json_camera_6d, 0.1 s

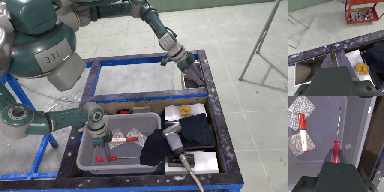R -145 239 899, 11 81 57, -4 58 -81, 21. L 240 -74 994, 65 59 47, -19 73 -66, 34. Camera 850, -11 -70 -70
{"right": {"position": [-0.145, 0.239, 0.899], "rotation": [0.993, -0.069, -0.096, -0.038, 0.581, -0.813], "gripper": 0.021}, "left": {"position": [0.240, -0.074, 0.994], "rotation": [0.732, -0.340, -0.591, -0.192, 0.729, -0.657], "gripper": 0.034}}

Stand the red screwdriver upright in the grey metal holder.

{"right": {"position": [-0.153, 0.201, 0.867], "rotation": [0.987, -0.124, -0.103, -0.007, 0.603, -0.798], "gripper": 0.011}, "left": {"position": [0.215, -0.068, 0.964], "rotation": [0.804, -0.308, -0.509, -0.200, 0.666, -0.719], "gripper": 0.034}}
